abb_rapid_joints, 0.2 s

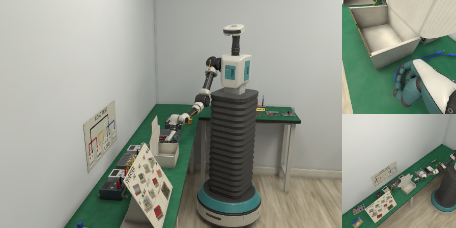R joints 33 -4 48 3 -50 33, 605 -150 4, -3 43 -90, 89 -39 -22, 0, tips 19 38 107, 22 51 108, 7 45 63, -10 43 56, -22 42 51. Torso joints 451. Base. Camera 2293 1084 920, -76 -57 -30, -60 80 -1
MoveAbsJ [32.9,-4.0,48.2,3.2,-50.0,33.1], vmax, fine, tool0;
g_MoveTo 0.0;
Set_thumb [18.8,37.9,106.7];
Set_index [22.1,50.8,108.2];
Set_middle [6.5,44.8,63.1];
Set_ring [-9.8,43.5,56.0];
Set_little [-22.2,42.2,50.6];
Set_torso [450.6];
Set_base [0.0,0.0,0.0];

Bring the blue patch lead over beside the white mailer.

MoveAbsJ [32.9,-4.6,47.5,2.6,-49.5,32.2], vmax, fine, tool0;
g_MoveTo 0.5;
Set_thumb [18.5,44.9,103.2];
Set_index [21.0,44.0,103.3];
Set_middle [6.5,44.8,63.7];
Set_ring [-9.8,43.6,56.0];
Set_little [-21.9,42.3,50.5];
Set_base [0.1,0.0,0.0];
